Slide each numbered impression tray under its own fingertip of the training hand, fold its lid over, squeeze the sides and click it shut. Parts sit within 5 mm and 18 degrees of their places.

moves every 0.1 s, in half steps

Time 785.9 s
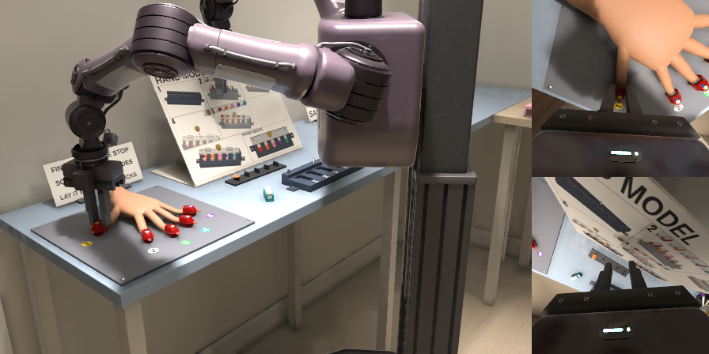C521 R467574604500600500509500600030e533501639 L411619505501600499596499471018e462523457

L502500498502500502495
L504502498
L504504500500500500500
L504508500
L504510500
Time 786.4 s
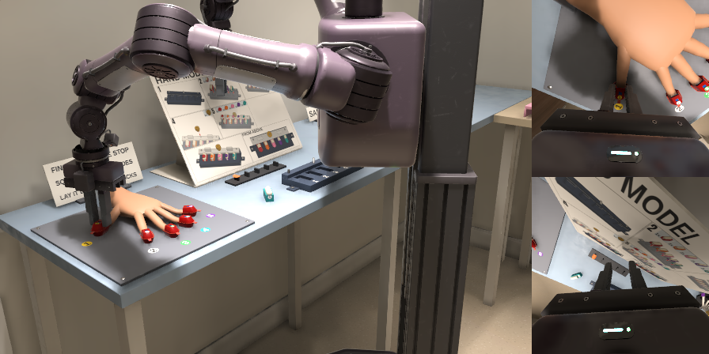C521 R468574604500600500509500600030e533501639 L411620505500600499596500471018e462524457

L504508500
hold
hold
hold
L504502500502500498510
L504500500502500498516
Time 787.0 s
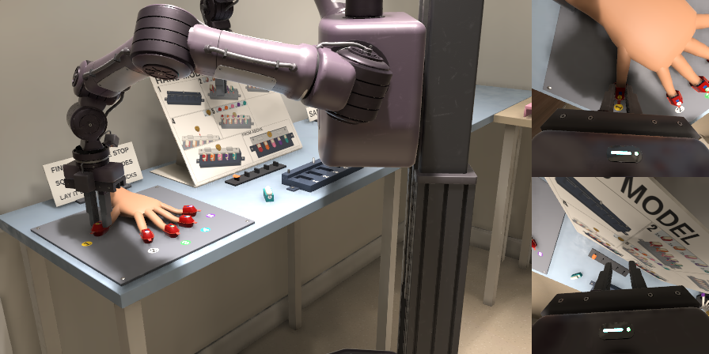C521 R468574604500600500509500600030e533501639 L411620505500600500596500471018e462524457

L504498500
hold
hold
hold
hold
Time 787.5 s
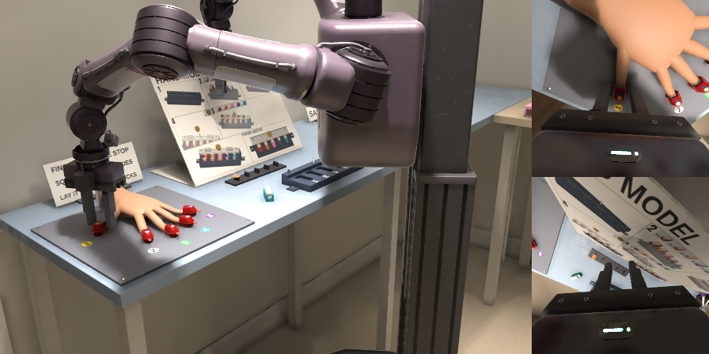C521 R468574604500600500509500600030e533501639 L411620506500600500596500471034e462524457

L502496498
L502478498
L502456498
L502434496
L502420494
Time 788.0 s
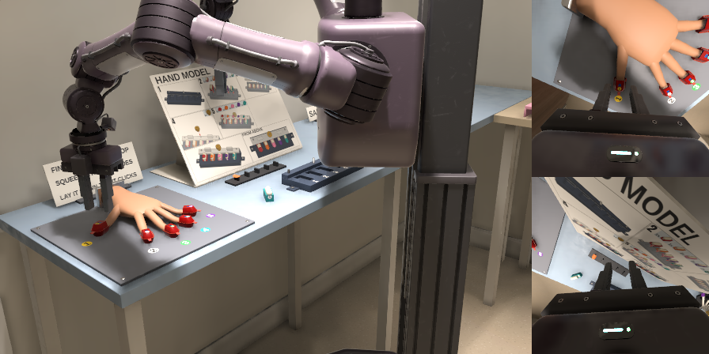C521 R467574604500600500509500600030e533501639 L411609505500600500596500471034e464520456

L495412482
L493414470e522450503
L491426462e524452503
L491440460e520464501
L493458466
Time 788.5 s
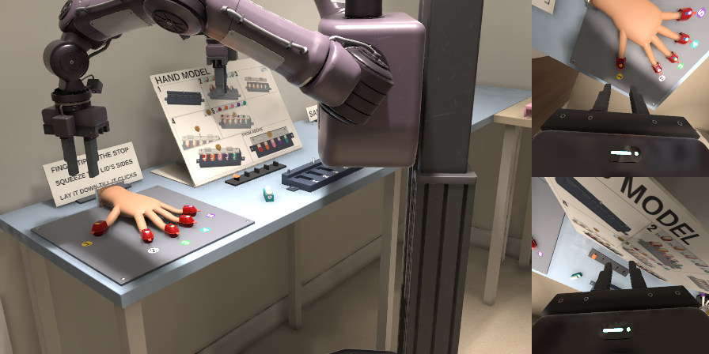C521 R468574604500600500509500600030e533501639 L408588497500600501596500471034e470507454

L495472476
L500486488
hold
L502498498
hold
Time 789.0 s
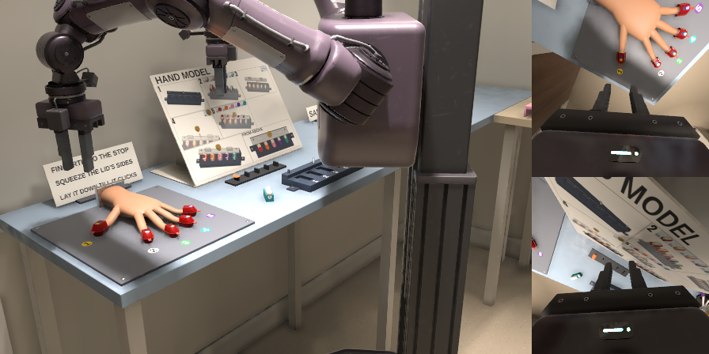C521 R467574604500600500509500600030e533501639 L408586495501600500596500471034e471505454

hold
hold
hold
hold
hold
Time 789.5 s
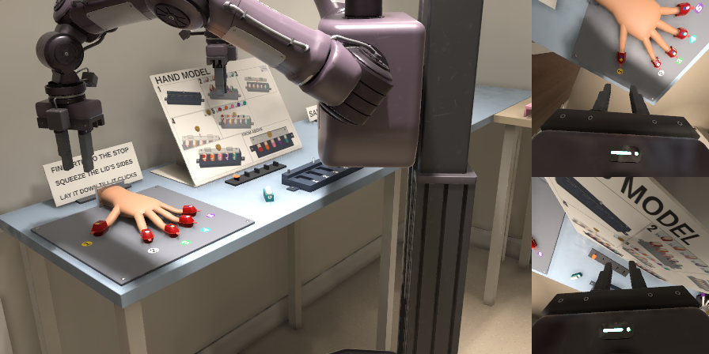C521 R468574604500600500509500600030e533501639 L408586495501600500596500471034e471505454

done
